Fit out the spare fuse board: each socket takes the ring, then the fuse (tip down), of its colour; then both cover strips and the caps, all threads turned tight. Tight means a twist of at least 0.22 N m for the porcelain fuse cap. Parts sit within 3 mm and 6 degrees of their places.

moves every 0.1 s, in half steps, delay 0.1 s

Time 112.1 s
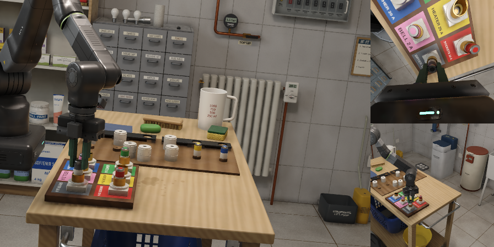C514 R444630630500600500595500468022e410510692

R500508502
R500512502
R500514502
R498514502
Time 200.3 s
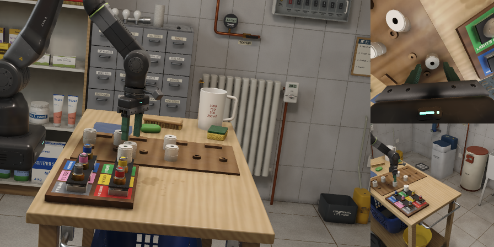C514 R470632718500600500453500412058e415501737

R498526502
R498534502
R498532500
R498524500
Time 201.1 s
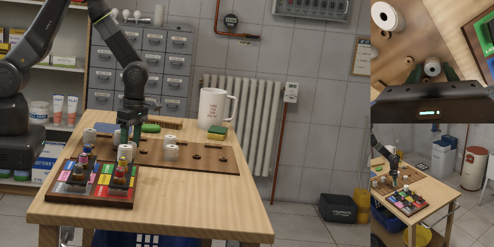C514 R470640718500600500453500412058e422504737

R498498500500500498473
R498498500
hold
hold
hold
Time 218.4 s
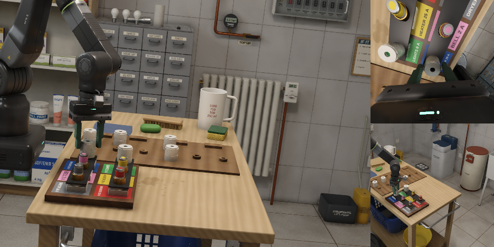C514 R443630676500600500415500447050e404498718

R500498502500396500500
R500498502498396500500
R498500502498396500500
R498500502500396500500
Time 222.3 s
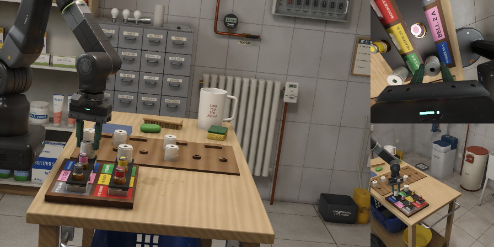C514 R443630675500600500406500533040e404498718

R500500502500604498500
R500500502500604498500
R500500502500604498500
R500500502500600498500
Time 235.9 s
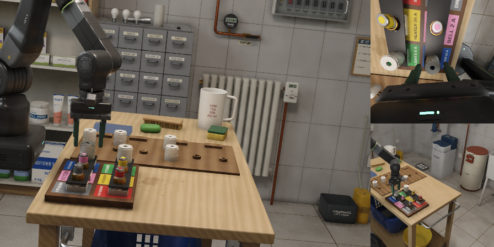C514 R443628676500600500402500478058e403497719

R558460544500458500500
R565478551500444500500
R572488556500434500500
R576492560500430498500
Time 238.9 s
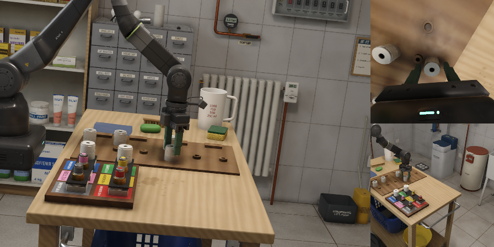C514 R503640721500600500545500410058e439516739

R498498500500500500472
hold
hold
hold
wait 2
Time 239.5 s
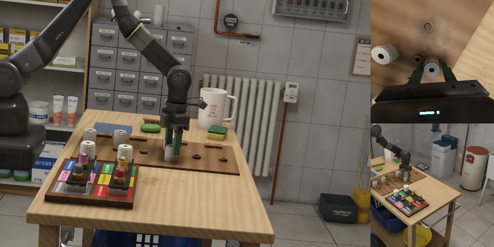C514 R503641721500600500544500410040e439517739

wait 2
R498484500500494500500
R496468498500486500500
R491440489500470500500
R486422476500454500500
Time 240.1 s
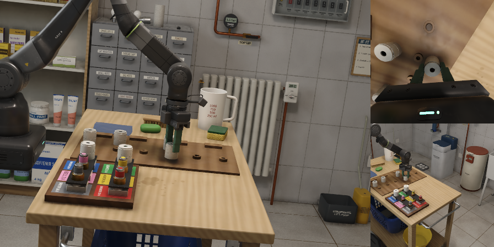C514 R503637721500600500549500413040e437515738

R476418457500442500500
R468428440500436500500
R464446428500434500500
R460462419500432500500
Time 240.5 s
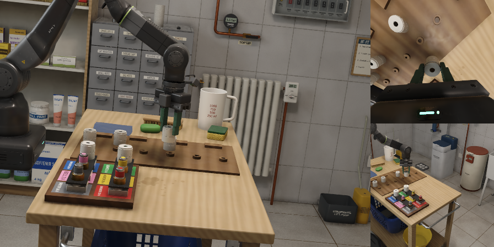C514 R498622712500600500579500439040e427508735

R455474413500432500500
R451482408498434500500
R450490406498438500500
R450496404498440500500
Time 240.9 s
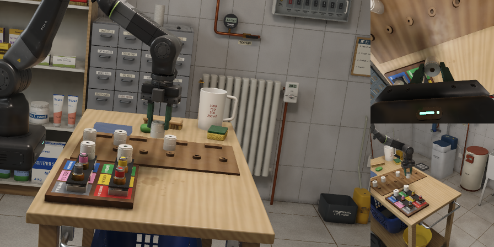C514 R489616694500600500599500483040e420504727

R452500404500438500500
R452500406500436500500
R455502413498432500500
R458504419498432500500
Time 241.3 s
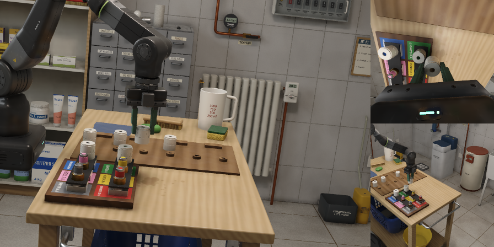C514 R479616673500600501596499528040e417504718

R460510425498450500500
R461516429498470500500
R475530453500484500500
R488542481500492500500
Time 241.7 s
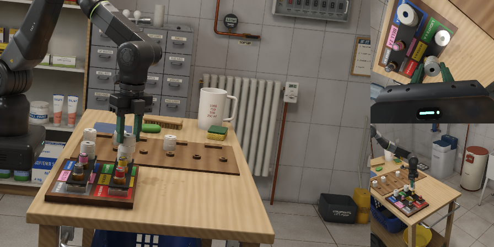C514 R471618656500600500579499561040e416506709

R496538498498496500500
R498524502
R498510502
R498502502
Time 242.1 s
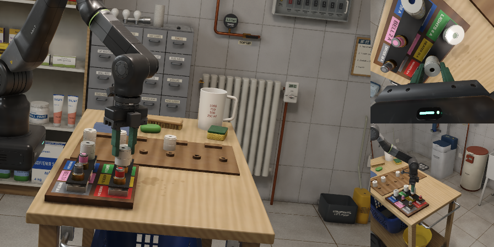C514 R469626654500600500576500565040e419509706

hold
hold
hold
R500502502
R500506504
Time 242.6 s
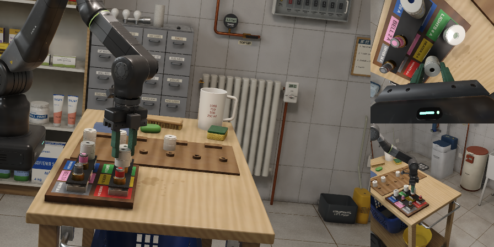C514 R469626654500600500576500565040e419509706

R498508504
R498506502
R498504502
R498504502
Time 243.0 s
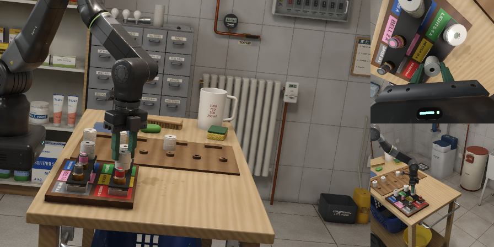C514 R470628654500600500576500565040e420510705

hold
hold
R498504502500530500500
R498506502500564500500
R498506502500588500500
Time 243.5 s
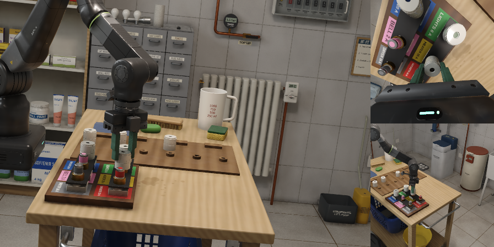C514 R470628654500600500581500558040e420510705

R498506502500602500500
R498506502500608500500
R498506502502608500500
R498506502502608500500
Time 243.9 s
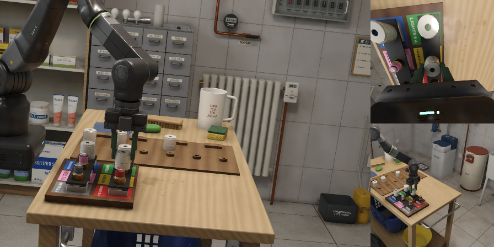C514 R470628654500600500600500492040e420510705

R498506502500610500500
R498506502500610500500
R498506502500610500500
R498506504500608500500
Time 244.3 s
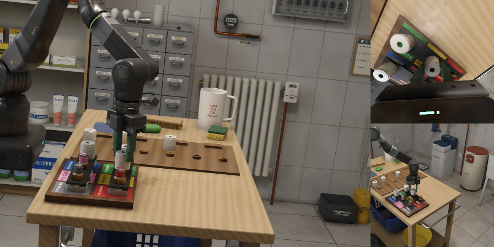C514 R470628654500600500565500424040e421510705

R498506504500608500500
R498506504500610500500
R496506504500610500500
R496506504500608500500
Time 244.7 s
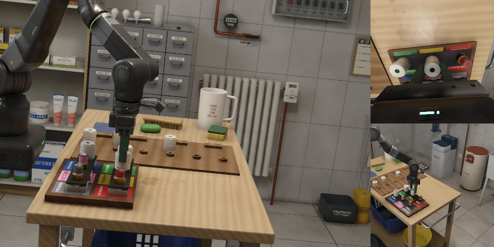C514 R470628654500600500491500400040e421510705

R496504504500608500500
R498504504500610498500
R498504504500610498500
R498504504500610500500
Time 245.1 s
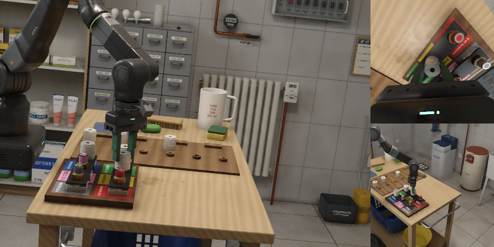C514 R470629653500600500423500436040e421510705

R498504504500608500500
R498504504500608500500
R498504504500610500500
R498504504500610498500
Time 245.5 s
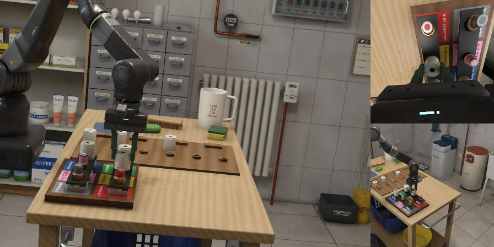C514 R470629653500600500400500510040e421510705

R498504504500608498500
R498504504500608500500
R498504504500610500500
R498504504500610498500
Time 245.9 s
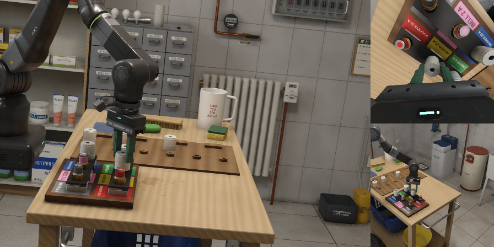C514 R470629653500600500437500578040e421510705

R498504504500606500500
R498504504500596500500
R498504504500580500500
R498504504500548500500
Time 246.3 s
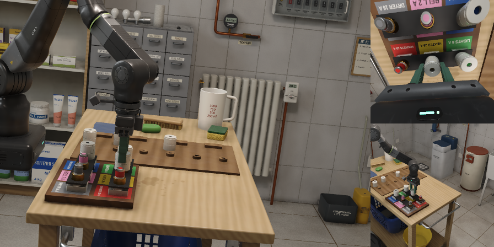C514 R470629654500600500508500600040e421510705

hold
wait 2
R498498502
hold
hold
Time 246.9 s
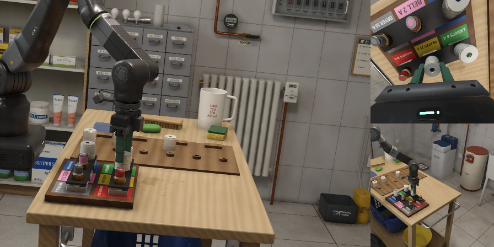C514 R470629654500600500528500596040e421510705

hold
R498502502500502500510
R498504502500500500500
R498504502500474500500
R498504502500444500500
R500500502500418500500
R500498504500402498500
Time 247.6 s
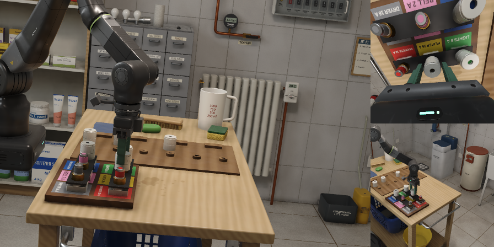C514 R469630653500600500502500600050e421511705

R498496502500396498500
R498496502498396500500
R498498502498396500500
R498498502500396500500
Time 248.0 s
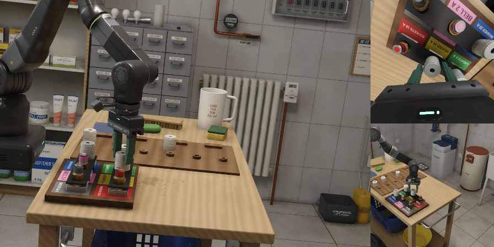C514 R470630654500600500432500573050e421510705

R498498500500396500500
R498498502500396500500
R498498504500396500500
R498496502500396500500
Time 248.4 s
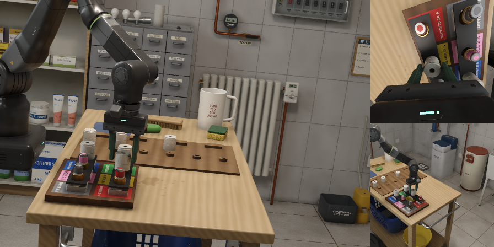C514 R469630654500600500400500506050e421510705

R500498502500396500500
R500498502500396500500
R498498502500396500500
R498498502500396500500
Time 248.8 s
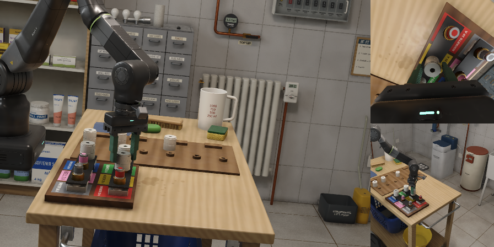C514 R470629654500600500424500435050e421511705

R498498502500394500500
R498498502500394500500
R498496502500396500500
R498496502500396498500
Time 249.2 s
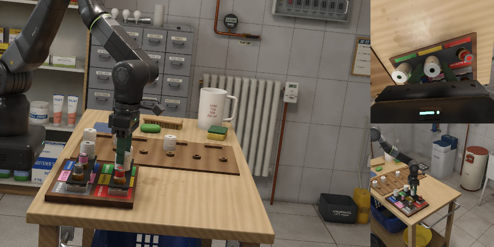C514 R470629653500600500492500400050e421511705

R498498502498396498500
R498498502498396500500
R498498502500396500500
R500498502500398500500
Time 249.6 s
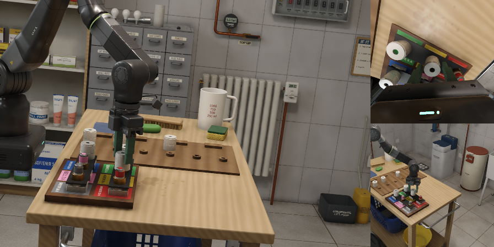C514 R470629653500600500563500422050e421510705

R498498502500408500500
R498498502500426500480
R498498502500458500500
hold
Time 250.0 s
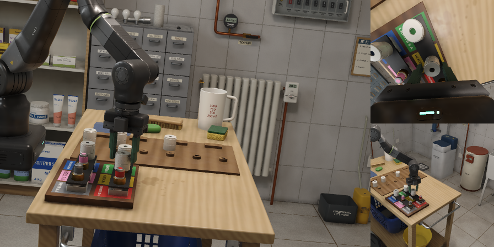C514 R470629653500600500596500472050e421511705

R498498502498500500500
hold
R498498502500502498500
hold
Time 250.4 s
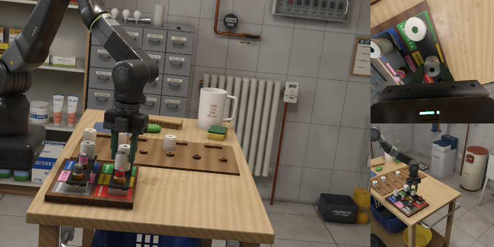C514 R470629653500600500597500474040e421510705

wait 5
R498496504
hold
hold
R498498504500530500500
R498498504500562500500
R498498504500584500500
